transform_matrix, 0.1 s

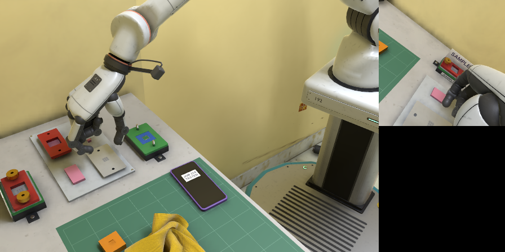R 702 -363 859, -2 1 -100, 98 -22 -2, 34, tips 22 27 172, 22 101 161, 9 62 103, -14 57 92, -30 56 83. Camera 1086 258 1449, -60 -53 -60, -66 75 0
matrix: 0.220 0.975 -0.020 0.702 0.976 -0.219 0.007 -0.363 0.003 -0.021 -1.000 0.859; gripper: 0.034; thumb: 0.022 0.027 0.172; index: 0.022 0.101 0.161; middle: 0.009 0.062 0.103; ring: -0.014 0.057 0.092; little: -0.030 0.056 0.083

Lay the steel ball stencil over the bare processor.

matrix: 0.221 0.975 -0.007 0.702 0.975 -0.221 0.002 -0.364 0.000 -0.008 -1.000 0.853; gripper: 0.033; thumb: 0.022 0.028 0.164; index: 0.022 0.103 0.162; middle: 0.009 0.062 0.106; ring: -0.015 0.057 0.094; little: -0.030 0.056 0.085
